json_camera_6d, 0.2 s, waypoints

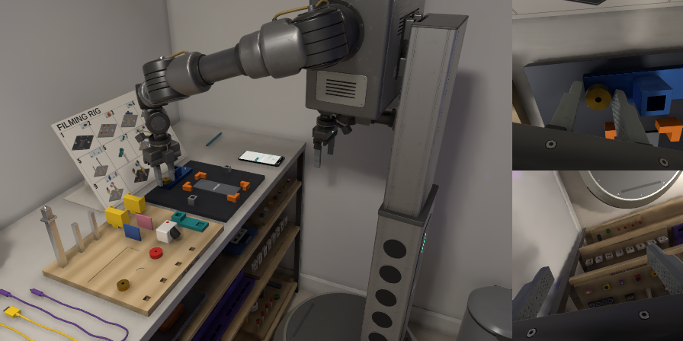R 247 -47 1493, 2 88 48, -51 42 -75, 110. L -293 29 1337, 2 88 48, 69 -36 63, 36. Base. Camera 703, -2 -88 -48
{"right": {"position": [0.247, -0.047, 1.493], "rotation": [0.858, 0.231, -0.459, -0.513, 0.419, -0.749], "gripper": 0.110}, "left": {"position": [-0.293, 0.029, 1.337], "rotation": [-0.723, -0.314, 0.615, 0.690, -0.360, 0.628], "gripper": 0.036}, "base": [0.000, 0.000, 0.000]}

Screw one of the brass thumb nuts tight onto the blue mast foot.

{"right": {"position": [0.247, -0.047, 1.493], "rotation": [0.858, 0.231, -0.459, -0.513, 0.419, -0.749], "gripper": 0.110}, "left": {"position": [-0.293, 0.029, 1.338], "rotation": [-0.967, -0.101, 0.233, 0.253, -0.469, 0.846], "gripper": 0.036}, "base": [0.000, 0.000, 0.000]}
